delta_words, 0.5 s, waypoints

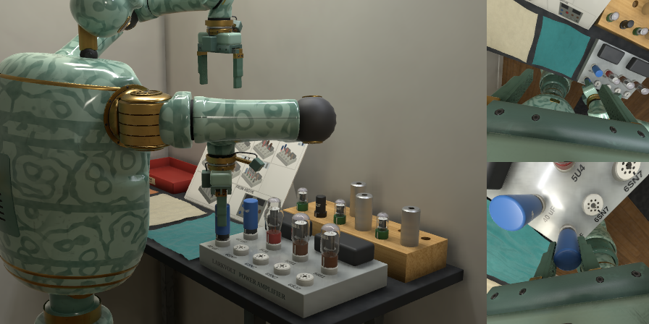R -51 503 1504, 0 100 0, 1 0 -100, 34. L -59 210 1705, 1 100 0, 73 0 -69, 110. Base. Camera 624, 0 24 97, 100 0 0

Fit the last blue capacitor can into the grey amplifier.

R down 8 close 8 B500500500
